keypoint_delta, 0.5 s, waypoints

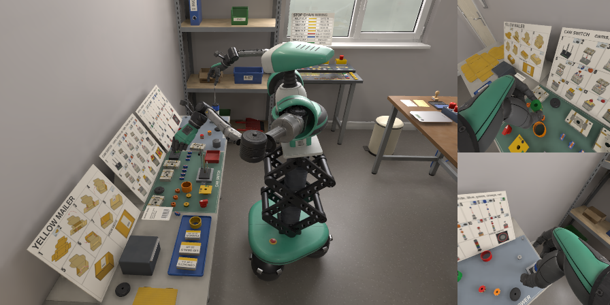R -112 621 1756, -32 92 -22, -58 0 82, 43, tips 15 7 124, 15 86 125, 6 44 74, -10 40 66, -21 39 60. L -243 706 1116, -34 92 21, 53 0 85, 9, tips 16 -29 125, 16 -63 125, 6 -44 67, -10 -41 59, -22 -41 53. Base. Camera 942, -1 55 84, 100 1 0

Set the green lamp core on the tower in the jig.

R500500500498500504503500497t500500500i500500500m500500500r500500500l500500500 L463438695497501497506501514t500493498i501507498m500500500r500500500l500500500 B500500500
